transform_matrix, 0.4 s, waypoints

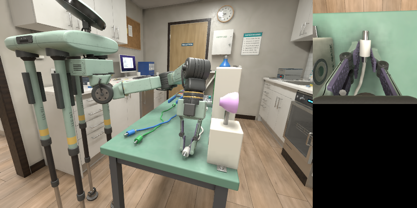R 731 -203 903, -1 -26 -97, -100 2 0, 20. Base. Camera 796 -627 1154, -37 89 -26, 93 38 0
matrix: -0.024 -1.000 -0.007 0.731 -0.965 0.025 -0.260 -0.203 0.260 0.000 -0.966 0.903; gripper: 0.020
base: 0.000 0.000 0.000

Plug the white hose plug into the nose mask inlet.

matrix: -0.011 -1.000 -0.003 0.730 -0.965 0.012 -0.260 -0.202 0.260 0.000 -0.966 0.908; gripper: 0.000
